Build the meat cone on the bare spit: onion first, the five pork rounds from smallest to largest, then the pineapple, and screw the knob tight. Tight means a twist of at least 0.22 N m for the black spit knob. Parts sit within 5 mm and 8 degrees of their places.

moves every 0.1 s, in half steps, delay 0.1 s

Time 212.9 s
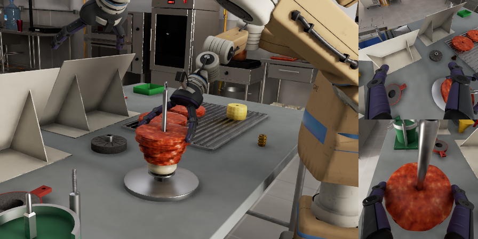C516 R497570467453564438420500560126t500424644i500579643e561510555 L453517453456561567584500555126t500575646i500426647e526486370

Rt500498500i500502499
R503496502t500496499i500503497
Rt500486492i500509493
Rt500474479i500523484
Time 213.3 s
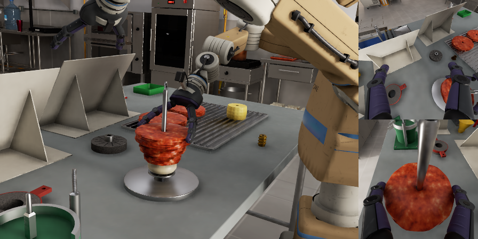C516 R496570467453563438420500560126t500421644i500582642e561510554 L453517453456561567584500555126t500575646i500426647e526486370

Rt500480483i500519488
Rt500490491i500511493
Rt500499499
R508490509
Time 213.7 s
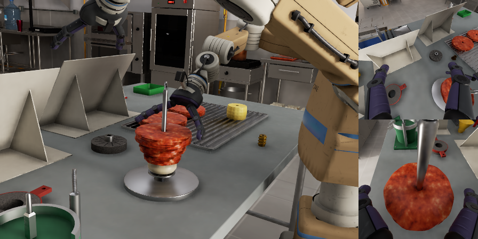C516 R496570468453564438420500560126t500399627i500602629e561510554 L453517453456561567584500555126t500575646i500426647e526486370

R515480516
R525464534
R530452550501502498500
R522458567501508498500
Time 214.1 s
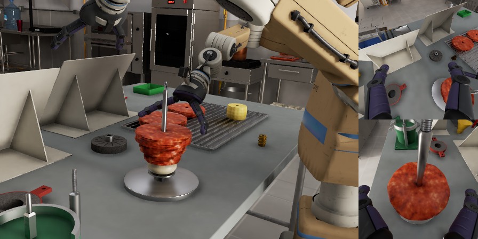C516 R499566471453563439420500560126t500398626i500603628e564507559 L453517453456561567584500555126t500575646i500426647e526486370

R507472580501514498500
R490486593502520497500
R477500598502524497500
R471506596504526498500
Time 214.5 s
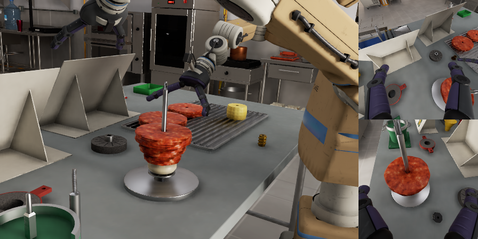C516 R500560489448565444427500568126t500398626i500603628e571502570 L453517453456561567584500555126t500575646i500426647e526486370

R470508600504528498500
R471508598502528497500e519500522
R469508597502528497500e514500515
R471506598502528497500e514502515
